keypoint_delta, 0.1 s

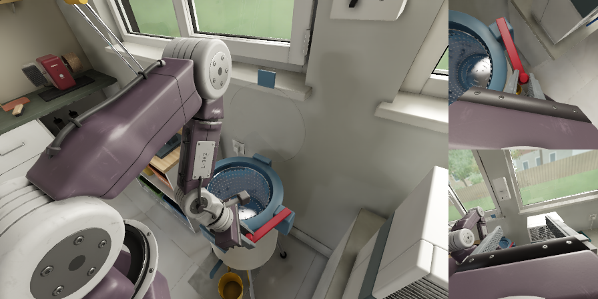R 5 87 -259, 57 13 81, 82 0 -57, 110. L 0 592 247, 43 90 2, 4 0 -100, 24. Camera 1438, -8 68 73, 99 12 0

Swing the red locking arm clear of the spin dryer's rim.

R499500499501500500501501500 L502500497499501504500501495
